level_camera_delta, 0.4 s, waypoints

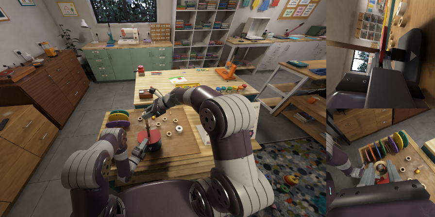R -98 448 424, -76 65 9, 12 0 99, 36. L -116 678 383, 42 0 91, 1 100 0, 13. Base. Camera 778, 0 69 72, 100 0 0

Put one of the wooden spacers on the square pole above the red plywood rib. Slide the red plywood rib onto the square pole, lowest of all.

R500500500500500500490 L499526500499500500487 B500500500
